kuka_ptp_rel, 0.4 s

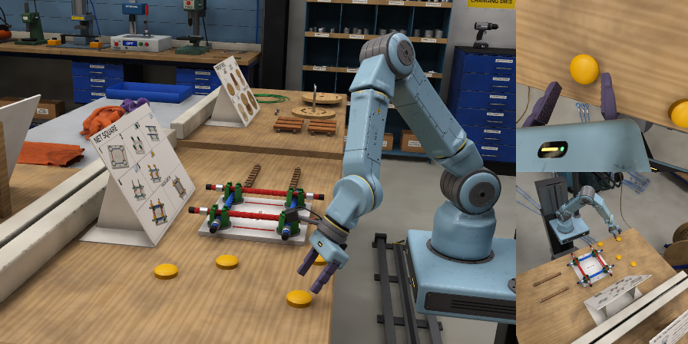R joints -18 35 37 124 86 -37 125, 440 344 51, 50 23 -84, 42 -91 0, 64. Torso joints 522. Camera 388 1427 616, 14 -94 -31, -99 -16 4

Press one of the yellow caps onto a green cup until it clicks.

PTP_REL {A1 -0.79, A2 6.10, A3 -0.48, A4 -3.20, A5 -4.02, A6 -2.75, A7 3.21}
